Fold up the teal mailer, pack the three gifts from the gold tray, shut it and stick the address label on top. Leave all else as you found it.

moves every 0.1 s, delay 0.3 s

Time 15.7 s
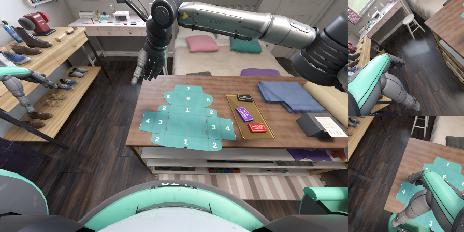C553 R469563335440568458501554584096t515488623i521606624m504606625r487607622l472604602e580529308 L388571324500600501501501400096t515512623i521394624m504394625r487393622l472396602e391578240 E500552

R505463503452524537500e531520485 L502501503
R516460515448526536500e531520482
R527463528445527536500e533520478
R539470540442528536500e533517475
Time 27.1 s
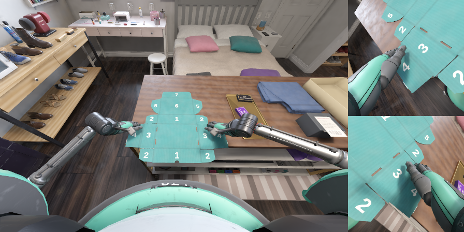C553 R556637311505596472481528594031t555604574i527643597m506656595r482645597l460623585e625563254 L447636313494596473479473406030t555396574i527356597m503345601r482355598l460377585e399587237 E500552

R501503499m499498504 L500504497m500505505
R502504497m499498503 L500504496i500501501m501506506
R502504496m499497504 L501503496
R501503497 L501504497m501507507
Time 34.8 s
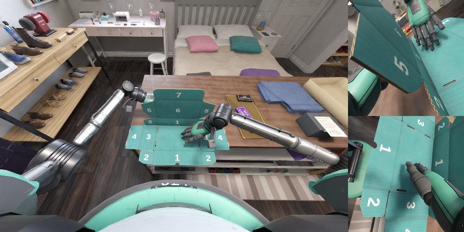C553 R536633308535593487415537538031t555604574i527643597m505656599r482645597l460623585e613574267 L487627349528596501404528498029t554395574i527356596m504347602r482355598l460377585e423588279 E500552

R506527493502504508500m500486514 L504497469494494508500t504501500
R504527493503504509500 L505500462492493509500t502501500
R503527494503505509500m500485515 L506503462491493508500t505502500
R502526495503505509500m500484516 L506507463490492508500t506503500
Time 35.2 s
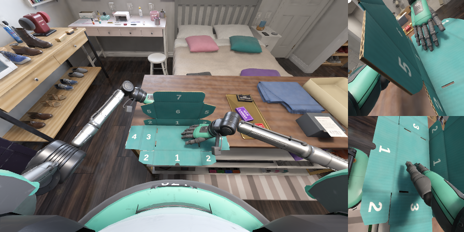C553 R536637307520598493413522545031t555604574i527643597m505655600r482645597l460623585e618571260 L487626346525597499403525495029t554395574i527356596m504347602r482355598l460377585e422589277 E500552

R501525496503504508500 L505509466490492508500
R502519497500502504500m499483517 L504509474491493507500t505502500
Ri500500501 L503509483492495506500t507503500
R503511499 L502509488493496505500t507503500
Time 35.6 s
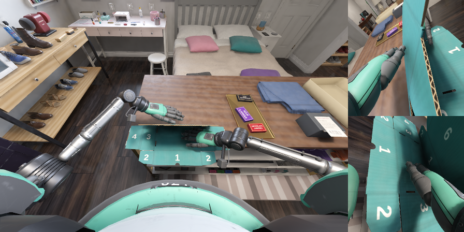C553 R535645305496600505415494553031t555604574i527643596m505656599r482645597l460623585e623568250 L489627326512598487403509480030t555396574i527356596m504347602r482355598l460377585e414591266 E500552

Ri500499502m499481517 L502509489493496505500t505502500
L503509489493496506500t503501500
L503511490494497506500t502501501
Rm499480518 L502515494
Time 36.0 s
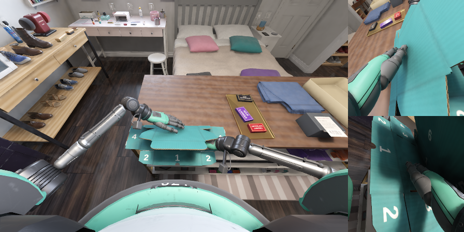C553 R534646305490599508416488553032t555604574i527644596m505656600r482645597l460623585e623568250 L490629317506597476404498471031t560398574i527356596m504347602r482355598l460377585e413591263 E500552

Ri501498502 L502518497t499500502i502503504m501501502
L502516498t497500502m502502502
Rm500479519 Lt494499503i502505506m502503504
Ri502498502r501499501l499501498 L501512499i502506507m502504506
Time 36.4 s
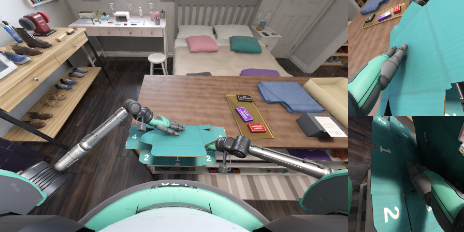C553 R534647305490599508416487553031t555604574i526644596m504655599r482645597l461622586e624568250 L490631314504596471406494466034t561397573i525352592m503345599r482355598l460377585e413592263 E500552

Rm500478520 Lt493499504i502506508m502504505
Li502510512m503505507
Rm500477521l498503495 Li502511513m503505506
Ri502497503m501476521r501499502 Lt495500504i502510511m503506507
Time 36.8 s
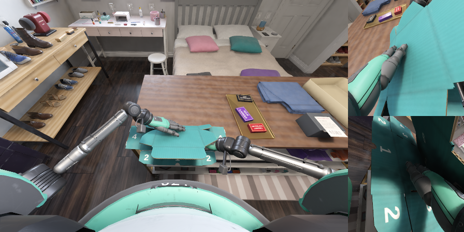C553 R534647305490599508417487554032t555604574i526644596m504655599r482645597l461621588e624568249 L491632314507596471406496465034t559397573i526351590m503343597r482355598l460377585e413592262 E500552

Rm501475522 Li502510511
Ri502496504l498504496 Lt496500503i502510511m503506507
Ri502497504m501474523r501499501 L499510502499504506500t494500503i502512513m503505505
Rm501473524l497504496 L497504512503507502500t495500502m503506507
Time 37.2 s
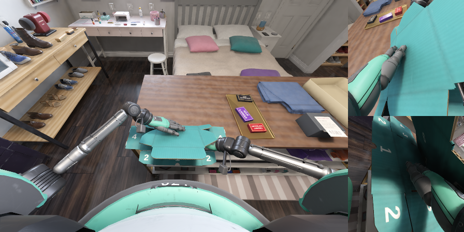C553 R534647305489599508417487554032t555604574i526645595m504656598r482646596l461620588e624568250 L491632314507596472406497465032t556396575i527353592m504345600r482355598l460377585e413592261 E500552

Ri502496505m501472523l497504495 L496498523507510499500t499501501i502510511m503504504
Rr501498502 L496492529510510497500t501500500i500510510m502503501
Rm500473522r500499501l498503496 L497490533511509495500t503501499m499498497
Ri500499502l500499501 L497491537511509493500t501500498i499502502m498497496
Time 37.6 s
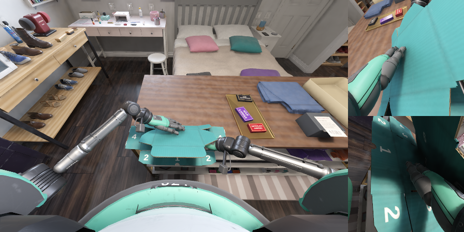C553 R534646305489599508417487553031t555604574i527644597m505655600r483645597l460624584e623568250 L490631318509597476405501469027t551396577i528358598m506351607r482355598l460377585e413592263 E500552

Ri500499501r499501499l501497503 L497495540511509492500t503500498i499494494m498495494
Rl502497504 L497500544510509492500t501499498i499492492
Ri499500500m499475520 L494504545509508493500t503500498i499493493
Ri499499500l501499501 L489506543507504494500t501500499
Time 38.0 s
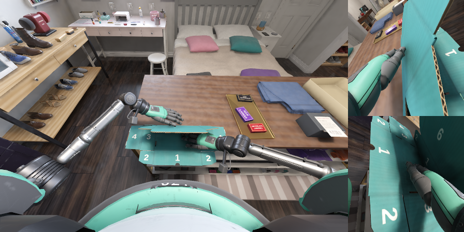C553 R534646306490599508416487553029t555604574i528642599m505653603r483644598l458626581e624568250 L489627329515598489403513482023t552396576i528366606m506351606r482355598l460377585e415590268 E500552

R504510498i499500500m499476519 L483507540505500496500t503501500
R499502500l500502497 L478508538503496498500
R496492503i499501499 L472508529501493499500t501500501
R495484504495498495500i500501498l499504495 L462505512500490500500
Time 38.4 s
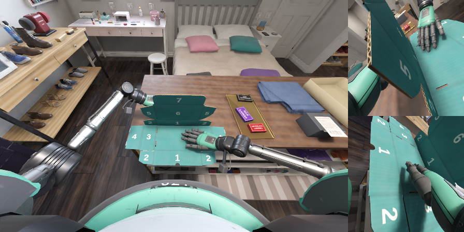C553 R534646305490599508416487553029t555604574i527642599m504653603r482645597l461620589e623568250 L485627349526597500404526495028t554396574i527357597m505347602r482355598l460377585e422587279 E500552

R496480505496495495500 L455502497500488500500
R495478506497490495500i500501499m501495504 L454500490500487500500t501500500
R495478508497486496500m501512491 L455500488500487500500t501500500
R495479510498484497500m500521484 L456501487500487500500
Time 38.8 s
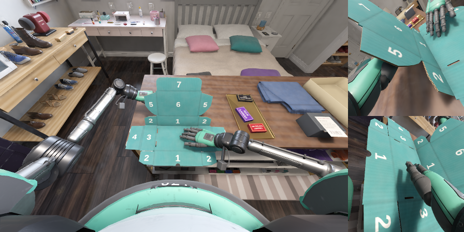C554 R532640306493600505415492552020t555604574i527642598m504634619r482645597l461620589e623567252 L470628357527596505405527484029t556396574i527357597m505347602r482355598l460377585e416586275 E500552

R494479512498484497500m500518485 L457501486500487500500t501500500
R493479512498484497500 L457500483499487500500
R494483510498487498500m500504495 L458500481499487500500t499500500
R497492506499493499500 L459501481500487500500t497499500
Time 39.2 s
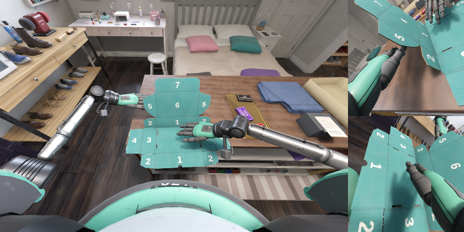C553 R530631309498600502407497536024t555604574i527643597m505642613r482645597l461620588e622566258 L453627352526596510410528468029t556396574i527357597m505347602r482355598l460377585e407586264 E500552

Rm500502498 L466501484500490501500t496499500
R502502502 L482501492499495501500t496498500
Lt501500500
hold
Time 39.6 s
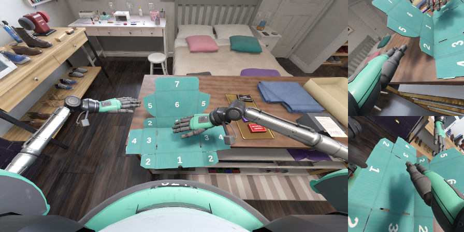C553 R527623312501600500402501518030t555604574i527643597m504653603r482645597l461620588e619567265 L432626342523596515419528449029t556396574i527357597m505347602r482355598l460377585e395582245 E500552

hold
L500503503t501501500
hold
R501502501 Lt499500500
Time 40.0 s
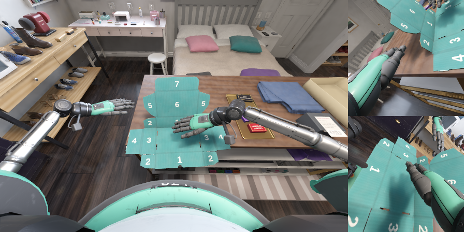C553 R527623312501600500402501518030t555604574i527643597m504654602r482645597l461621588e619567265 L429626340523596515420527447029t556396574i527357597m505347602r482355598l460377585e394581244 E500552

R501503501 Lt499500500
hold
hold
Lt501500500
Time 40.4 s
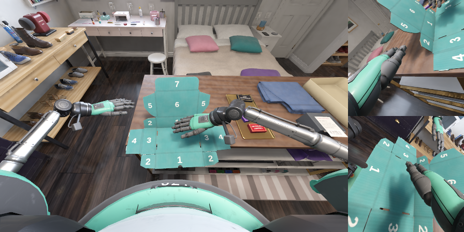C553 R527623312501600500402501518030t555604574i527643597m504654602r482645597l461621588e619567265 L429626340523596515420527447029t556396574i527357597m505347602r482355598l460377585e394581244 E500552

hold
B493499499
B479498498
B464496497
Rl500499501 B456494495
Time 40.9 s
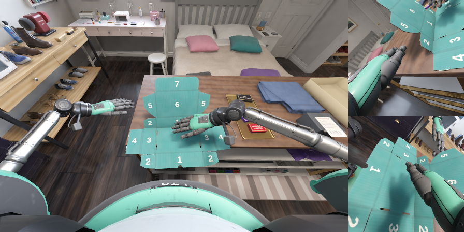C554 R527623311501600500402501518030t555604574i527643597m504654602r482645597l461621588e619567263 L429626340523596515420527447029t556396574i527357597m505347602r482355598l460377585e394581243 E500552

Rl500502497 B459494495
B467497498
L497500496 B481500500
hold
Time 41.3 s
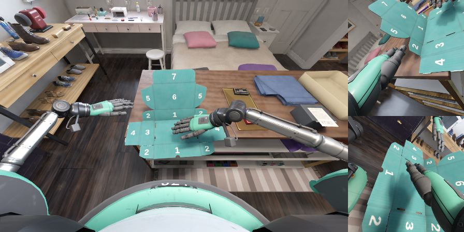C554 R525623307501600500402501518030t555604574i527643597m504654602r482645597l461619590e617565258 L427625336522596515420527447029t556396574i527357597m505347602r482355598l460377585e391579236 E500552

hold
Rl499502497
hold
hold
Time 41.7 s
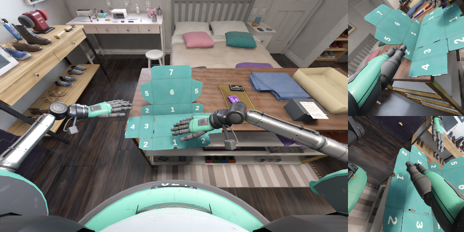C554 R526622307501600500402501518030t555604574i527643597m504654602r482645597l461621588e619565258 L428625335523596515420527447029t556396574i527357597m505347602r482355598l460377585e392579235 E500552

hold
L499500500
hold
hold
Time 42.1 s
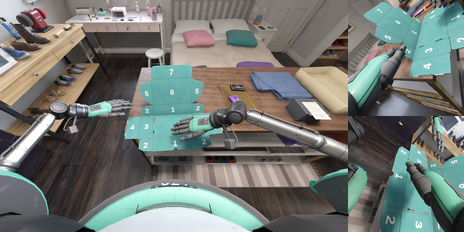C554 R525622307501600500402501518030t555604574i527643597m504654602r482645597l461620588e618565259 L427625336522596515420527447029t556396574i527357597m505347602r482355598l460377585e391579236 E500552

hold
Rt505498501i500498502m500499500
Rt520480513i500493508m501495505r501489510l500499500
Rt521451531i498479519m501480515r502450523l502477514
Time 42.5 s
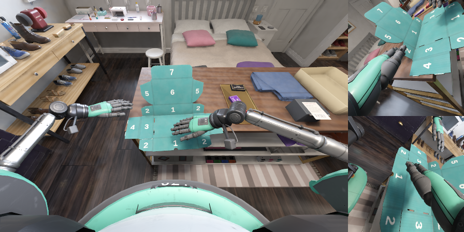C554 R525623306501600500402501518030t555604574i527643597m504654602r482645597l461620588e618565258 L427625335523596515420527447029t556396574i527357597m505347602r482355598l460377585e391579235 E500552

Rt498423545i498469523m502471518r506408503l512437510
Rt454408540i498475517m501462517r507409465l517423479
Rt441427521m501476509r505445448l513444457
Ri499491504m500484504
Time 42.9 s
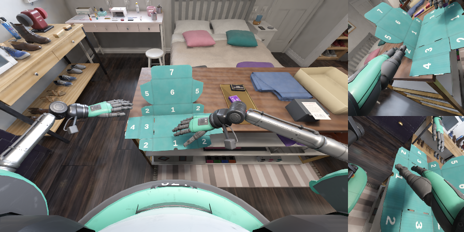C554 R525623307501600500402501518054t576562602i525625614m505635616r485595620l465595604e618565258 L427625335523596515420527447029t556396574i527357597m505347602r482355598l460377585e391579235 E500552

Rt483481497m500493501l504499483
Rt492493498r500500495l502500495
Rm500498500l501500498
hold
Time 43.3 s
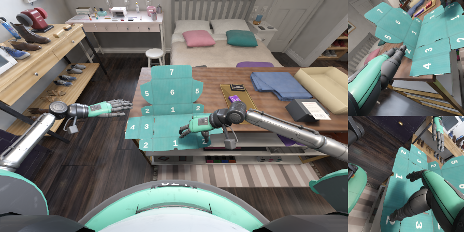C554 R525623307501600500402501518096t519490624i524608624m506609625r490540568l478539561e618565258 L427625335523596515420527447029t556396574i527357597m505347602r482355598l460377585e391579235 E500552

R499500502
R492501516500499500500
R484503532500497500500 L500500497
R480504541500497501500 L498502480
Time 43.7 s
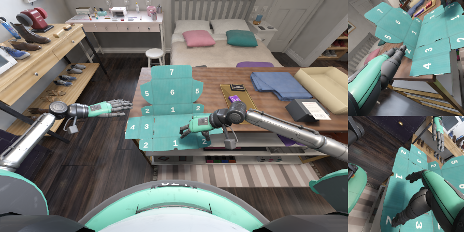C554 R525623307501600500402501518096t515487623i524606624m506607625r490540566l478539560e618565258 L427625335523596515420527447029t556396574i527357597m505347602r482355598l460377585e391579235 E500552

R479505542500497501500 L497505460
R479504540500497500500 L497506448
R481505538501497500500 L497505446
R486514530501498501500 L498506446
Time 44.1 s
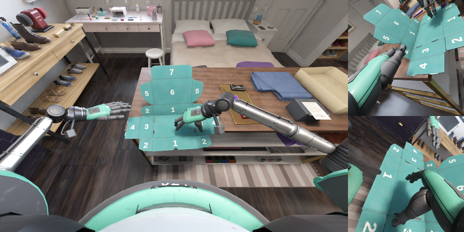C554 R517625323500600500401500514096t515487623i524606624m506607625r490540566l478539560e606572269 L427626326522596515420527447029t556396574i527357597m505347602r482355598l460377585e390577226 E500552

R493523519 L498507448
R498525508 L498511450
R500521502 L499517452499500499500
R500512500 L503528464499500492500
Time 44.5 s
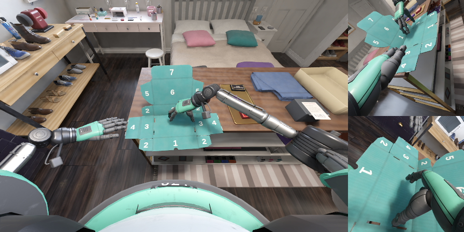C554 R511631336500600500401500510096t515487623i524606624m506607625r490540566l478539560e595576278 L426629304522596516420527447029t556396574i527357597m505347602r482355598l460377585e394573204 E500552

R500505499500500499500 L507537478500500485500
R500505501m500500501 L508545490500500482500
R500505503499502498500 L510549495499500482500
R501506504499503498500 L513549497499501482500
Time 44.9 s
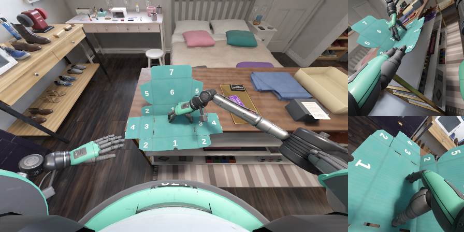C554 R511636337499600501401498511096t515487623i524606624m506607624r490540566l478539560e593578278 L427640288533593516423536447029t556396574i527357597m505347602r482355598l460377585e403576194 E500552

R502506504499504498500 L516546498500501482500
R502506504499504498500 L527534500500500487500
R502506505500503498500m497500501 L539520501499499493500
R503507503m496500502 L547508501499500498500e517506495
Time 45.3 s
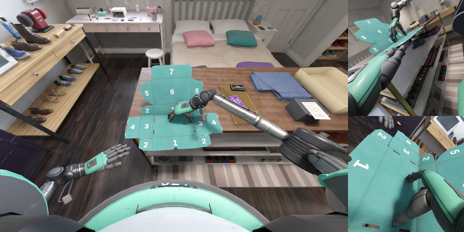C554 R510636338498600500401498514096t515487623i524606624m509607625r490540566l478539560e593578278 L433661286558580516436556448029t556396574i527357597m505347602r482355598l460377585e412590206 E500552

R503509501499502497500m496499502 L551499503500500500500e515503490
Rt500501500m496498502 L552496503e516502489
Rm495497502 L552496504
R502509501 L552496505
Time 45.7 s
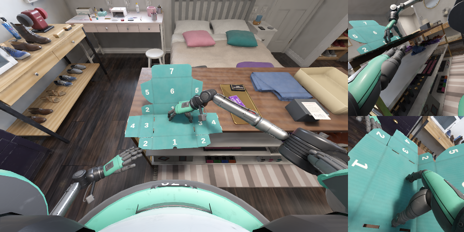C554 R510636340497600501401497516096t515488623i524606624m508608625r490540566l478539560e593578278 L453666287563576515440560447029t556396574i527357597m505347602r482355598l460377585e420594206 E500552

L552495504
Rm496496502 L552495504
Rm496496502 L550496504
Rt501500500 L532497503
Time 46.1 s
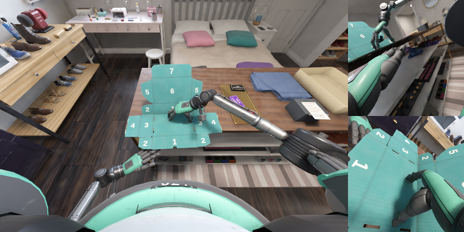C554 R510636340497600501401497516096t515488623i524606624m507608625r490540566l478539560e593578278 L476664288563576515440560447029t556396574i527357597m505347602r482355598l460377585e428596203 E500552

Rm496495502 L511499502
hold
Rm497494502 L499500501
Le496500500
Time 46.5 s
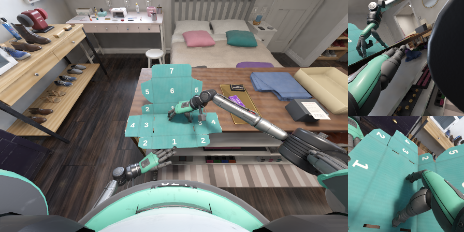C554 R510636340497600501401497516096t514488623i524606624m506609625r490540566l478539560e592578278 L490663289563576515440560447029t556396574i527357597m505347602r482355598l460377585e434597203 E500552

Rt502500499 Le486498503
Rt502499499m497494501 Le476497507
Rt502497498m498493501 Le472495509
Rt501494498 Le472495511
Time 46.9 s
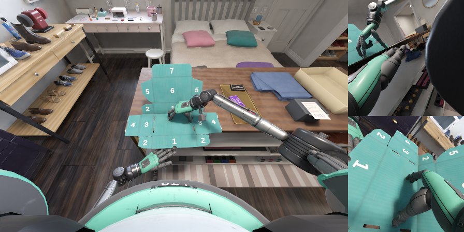C554 R510636340497600501401497516096t514488622i524606624m505608625r490540566l478539560e593578278 L490663289563576516440560447029t556396574i527357597m505347602r482355598l460377585e431597203 E500552

Rt500494498m498493502 L500500500e475495512
Rt500498499 L508496499500498500500e485496505
Rt499503502m499492503 L519490498500496500500e498497495
Rt499505503 L521482497502492502500e504495484
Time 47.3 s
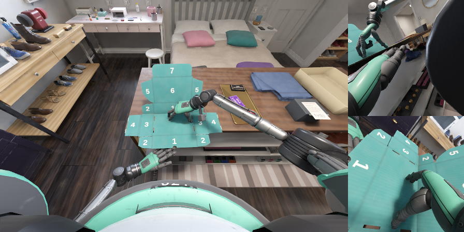C554 R510636340497600501401497516096t516484621i524606624m505608624r490540566l478539560e593578278 L491663289563576516440560447029t556396574i527357597m505347602r482355598l460377585e422596206 E500552

Rt499505503 L515475498504488505500
L508472501505486507500m500501501
Rt501504501m500491502 L505473506505486509500m501499500
L507473512504488509500m501498499
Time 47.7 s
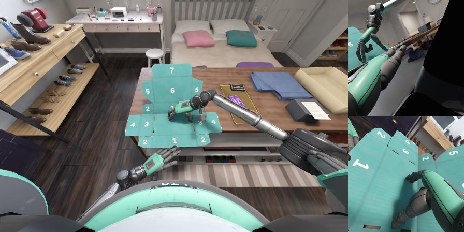C554 R510636340497600502401496517096t514485622i524606624m505608625r490540566l478539560e593578278 L497656288557578524444559442028t556396574i527357597m503349604r482355598l460377585e419592202 E500552

Rt502506502 L506473515502489508500m500497498r501498497e444491556
Rt503507503m501491503 L500476516500490509500m500496496r501497496e446489571
Rt504508503 L495482520496492512500m500495494r500494493
Rt503509503 L495484527493493513500m498496495r499493492
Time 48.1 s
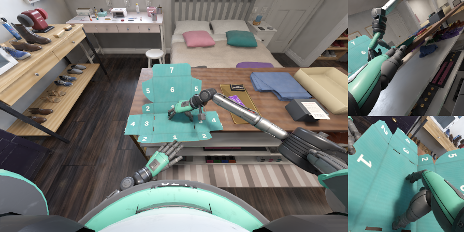C554 R510635341498600502401498517096t513484621i524606624m505607625r490540566l478539560e593578279 L500645292542583538449556434028t556396574i527357597m505349605r482360603l460378586e406588210 E500552

Rt503509503m502491502 L495488530490496512500m497501501r496492491
Rm502490502 L495493530489499510500m499499498r496491490
Rm503489502 L497499523492501506500m500500499r495492491e497494539
Rt502504501m502490502 L498504516495501503500m501500500r495495494e497491535
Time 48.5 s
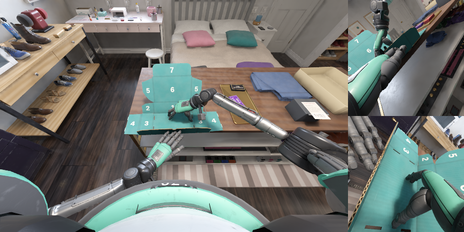C554 R510635340498600502402497517096t515488623i524606624m504609626r490540566l478539560e592578278 L497639300522592532448538424029t556396574i527357597m504347603r487359601l460377585e397586233 E500552

Rt502504501m502490502 L499506513m500501500r494495495e496487537
Rt501503501 L499506512498500501500m500501500r494497496e497484537
L497505509m499497497r495499498e498489523
L498503506499499501500m499497496r500502503e500496510
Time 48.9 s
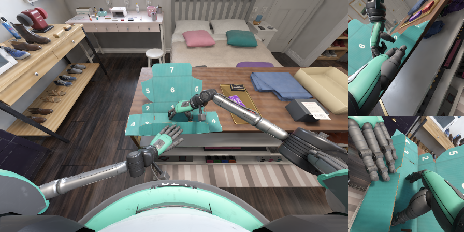C554 R510635340497600502402497518096t516490624i524606624m506607625r490540566l478539560e593578278 L496640306517596524445529422028t556396574i527357597m505350606r483352593l460377585e396582248 E500552

Rt500502501 Lm497496495r502504505e501500504
Lm496497496r503505506
Rt500501500 L500501502499500500500m496496495r503505506
L502497491504499497500m495496494r502503504
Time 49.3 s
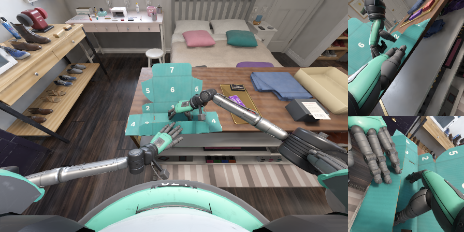C554 R510635340497600502402497518096t516490624i524606624m506606625r490540566l478539560e593578278 L496641307516596524445529422028t556396574i527357597m507349605r480351593l460377585e395579254 E500552

Rm503490502 L504494480508499493500m496496494
Rt499500500 L504502474510502489500m499497495r500503504
Rt499500500m502491502 L502511472510504488500m501498497
L495512469506505490500m502498497
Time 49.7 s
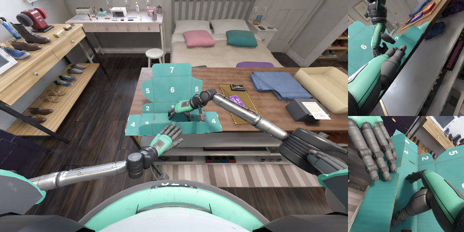C554 R510635340497600502402497518096t516490623i524606624m506606625r490540566l478539560e593578278 L497639302521593531447537424029t556396574i527357597m502348604r483354596l460377585e394580248 E500552

Rt499506501i500493501m501492501 L486507466503505493500
Rt499511501i500487501m500490500 L477499463m501497496r499499499
R503505495498500497500t499514501i500485501m500487500 L475494463r499499498
R501489488498505497500i500494500m501486501 L484496478r499499498
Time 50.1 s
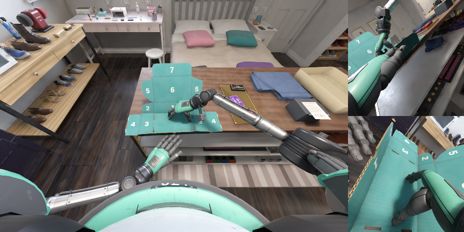C554 R510635340497600502402497518096t516489623i524606624m506606625r490540566l478539560e593578278 L496642291535585538449552431028t556396574i527357597m504348605r483357600l460377585e392580238 E500552

R500473483499510498500i500494500m501487501 L495499493
R498468484500513499500 Lr500499499
R498475485500516500500t500496498i500499500m500499500 L500501500500501500500
R497484488501517501500t500509500i500492500m500491499r500500499l501500499e511497491
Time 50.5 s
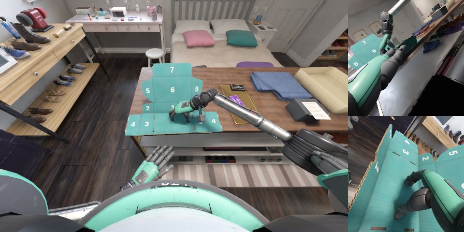C554 R510630336499600501403499525073t515505627i524592625m507593625r490540566l478539560e597577276 L488640278537584539449553433028t556396574i527357597m504348604r482356598l460377585e385571231 E500552

R497489490501518501500t500500499i500499500m500499500r501500500l501500500
R497491490501519501500t500500499i500501500
R496491491501519502500r500500501
R496491491501519502500t500498500i500502500
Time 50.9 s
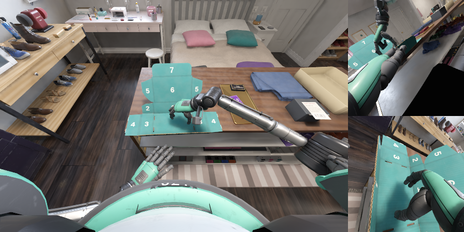C554 R509622330499600502413498549063t515508625i523586625m507586625r490540565l479539559e602576272 L488641279538584538448553433028t556396574i527357597m504348604r482355597l460377585e385571231 E500552

R496490491501519501500
R496490492502518501500
R495491493502518501500
R495491493501519501500
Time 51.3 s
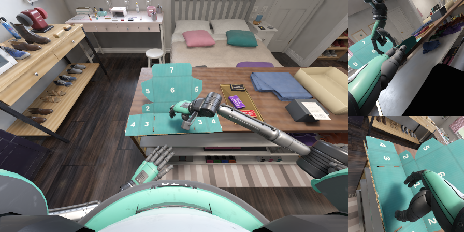C554 R508618327497600504430495572071t515504624i523590625m507589625r490540566l479539559e601579268 L488641279538584538448553433028t556396574i527357597m504348604r482355597l460377585e385571231 E500552

R495492493501519501500
R496495493502518501500
R496497494503518501500
R496501494504518501500
